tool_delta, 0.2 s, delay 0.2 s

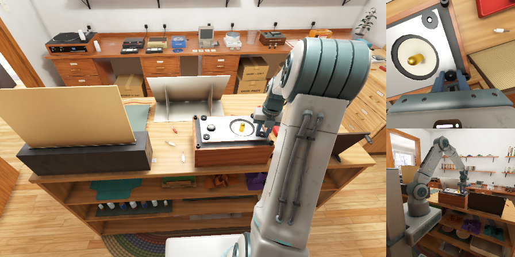R 292 570 539, 1 100 1, 98 0 -18, 28. Base. Head -3 45. Camera 736, 0 71 71, 100 0 0

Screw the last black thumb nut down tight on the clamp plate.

R499499500500499613472 B500500500
